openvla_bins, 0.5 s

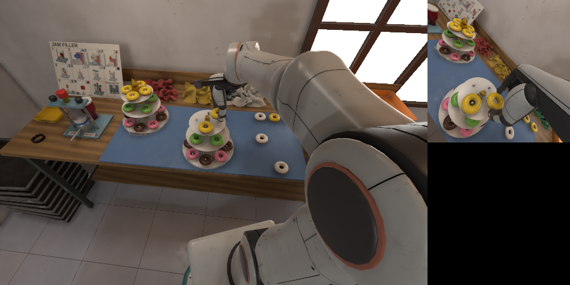R 18 -123 737, -1 65 76, -24 -74 63, 31, tips 22 29 177, 21 100 178, 9 62 99, -14 58 88, -30 57 79. Base. Camera 726, 0 -65 -76

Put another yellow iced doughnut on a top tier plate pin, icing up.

128 142 145 126 129 129 55 128 128 128 128 129 128 128 128 130 128 127 131 127 128 130 128 128 128
